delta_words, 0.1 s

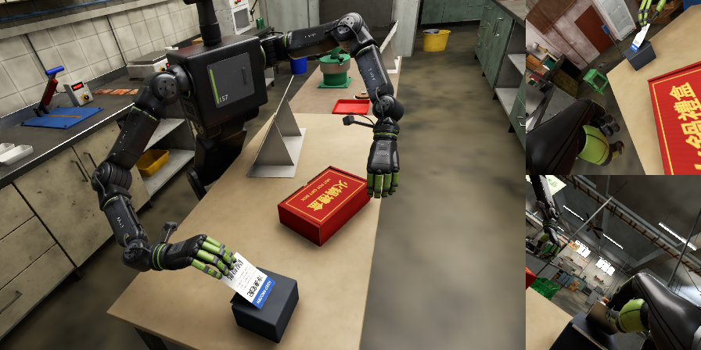R -155 540 454, 83 53 -20, 52 -85 -11, 0, tips 15 43 124, 21 54 125, 4 53 125, -12 48 121, -28 50 109. L 232 544 664, -3 100 -8, 36 8 93, 15, tips 15 -32 124, 21 -62 125, 4 -62 125, -12 -62 121, -28 -64 109. Base. Camera 1455, -8 56 82, 99 14 0

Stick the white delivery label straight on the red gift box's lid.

R up 22 away 1 tipaway 0t501514494i499491497m500494497r500500500 L right 0 tipaway 0 open 1t500500500i500500500m500501500r500500500l500500500 B500500500
